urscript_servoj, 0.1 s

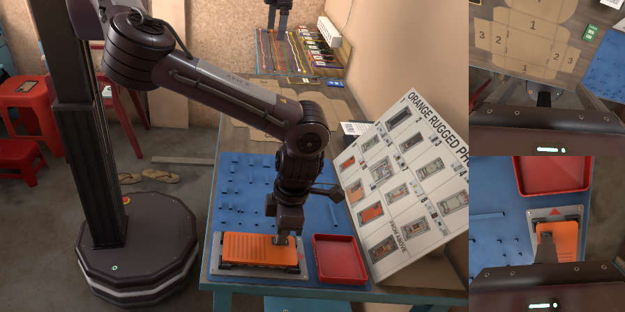R joints 43 75 -62 68 -69 -4 91, 406 -566 44, 0 -1 -100, -19 -98 1, 0. L joints 118 9 -111 82 -78 30 161, 510 19 315, 0 0 -100, 0 -100 0, 110. Torso joints 798. Base. Camera 200 -1003 607, 16 78 -60, 99 -16 6
servoj([0.7466, 1.3014, -1.0802, 1.1852, -1.2007, -0.0710, 1.5824]) # right
rq_move(255) # right
servoj([2.0604, 0.1594, -1.9346, 1.4288, -1.3664, 0.5154, 2.8052]) # left
rq_move(0) # left
set_torso([0.798])
set_base([0.000, 0.000, 0.0000])

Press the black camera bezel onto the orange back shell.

servoj([0.7377, 1.2808, -1.0902, 1.1550, -1.1832, -0.0679, 1.5672]) # right
servoj([2.0600, 0.1477, -1.9376, 1.4134, -1.3688, 0.5214, 2.7993]) # left
set_torso([0.797])
set_base([0.000, 0.000, -0.0001])
